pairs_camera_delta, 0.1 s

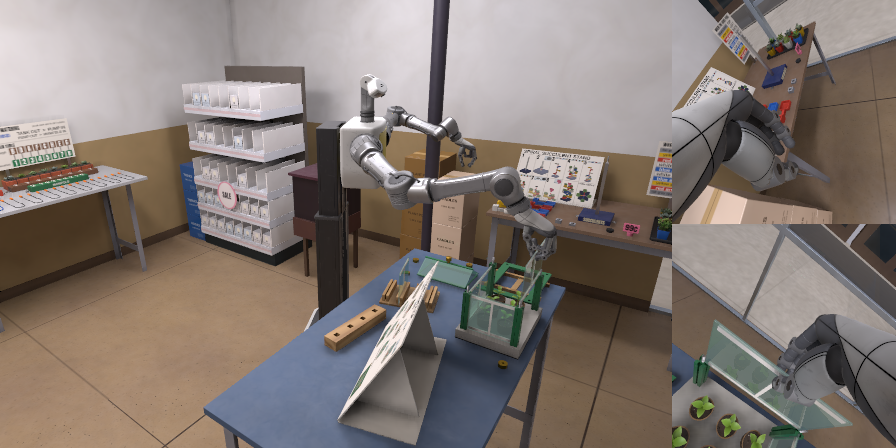R 576 89 1303, 2 90 43, 87 20 -46, 0, tips 18 46 133, 24 60 133, 7 59 132, -11 43 71. L 702 -322 2428, 2 93 37, -100 1 3, 18, tips 16 -34 134, 26 -68 135, 7 -68 135, -11 -44 71. Base. Camera 851, -2 -93 -37

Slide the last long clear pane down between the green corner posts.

R: position x=+0 y=+7 z=+3 rotation rx=-0.4 ry=+0.1 rz=-0.2 thumb thumb_x=+6 thumb_y=+26 thumb_z=-14 index index_x=-2 index_y=-14 index_z=-6 middle middle_x=-2 middle_y=-11 middle_z=-7 ring ring_x=+0 ring_y=+0 ring_z=+0 | L: position x=+0 y=+0 z=+0 grip=+1 thumb thumb_x=+0 thumb_y=+0 thumb_z=+0 middle middle_x=+0 middle_y=+0 middle_z=+0 ring ring_x=+0 ring_y=+0 ring_z=+0 | base forward=+0 left=+0 turn_left=+0.0
